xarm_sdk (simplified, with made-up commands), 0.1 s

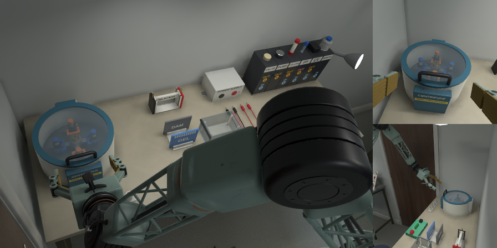R 601 606 1089, 82 1 -57, 1 -100 -1, 150. Base. Camera 95 651 1997, 50 -36 -79, -39 -91 16
arm.set_servo_cartesian([600.6, 606.2, 1088.9, -179.3, -55.0, -0.1])
arm.set_gripper_position(722)
base.move(0.0, 0.0, 0.0)

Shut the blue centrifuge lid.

arm.set_servo_cartesian([589.8, 605.9, 1096.8, -179.9, -54.8, -0.1])
